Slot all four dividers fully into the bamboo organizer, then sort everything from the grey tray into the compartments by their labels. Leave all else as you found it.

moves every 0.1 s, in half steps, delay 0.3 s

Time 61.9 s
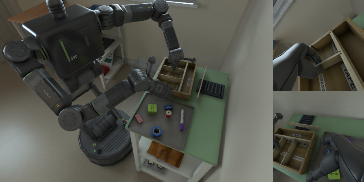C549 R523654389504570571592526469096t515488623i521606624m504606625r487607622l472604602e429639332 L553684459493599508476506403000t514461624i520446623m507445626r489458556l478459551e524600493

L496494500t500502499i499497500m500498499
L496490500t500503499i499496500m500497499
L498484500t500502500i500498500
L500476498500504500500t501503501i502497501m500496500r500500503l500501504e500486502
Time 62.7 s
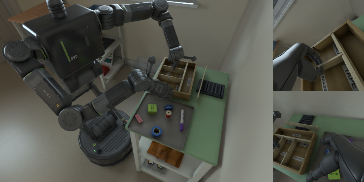C549 R523653389504570571592526469096t515488623i521606624m504606625r487607622l472604602e429639332 L553680459493599508474506404011t514466624i521441624m507439625r490458558l478459553e523599494

L542474460498558498500r500500502l500500502
L548480456496564498500r500500502
L548484456496566498500r500500502l501500501
L548488456496566500500l501500501
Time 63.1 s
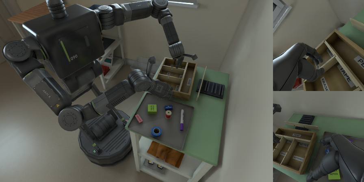C549 R523654389504570571592526469096t515488623i521606624m504606625r487607622l472604602e428639332 L559673454496600508451505413015t515468624i523439625m506438625r490459563l478460557e523596495

L548490456494568500500r500501501
L548494456494568500500r500501501e493492514
L550496456494568500500e496494508
L550498454496566500500e498498504
